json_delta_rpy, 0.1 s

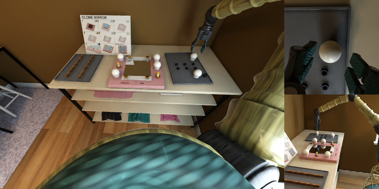R 722 -704 98, 1 0 -100, -58 -82 0, 65. Base. Head -19 52. Camera 121 -25 522, 58 -20 -79, -33 -95 0

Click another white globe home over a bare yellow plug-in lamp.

{"arm": {"position": {"x": 1.0, "y": 1.2, "z": -12.5}}}
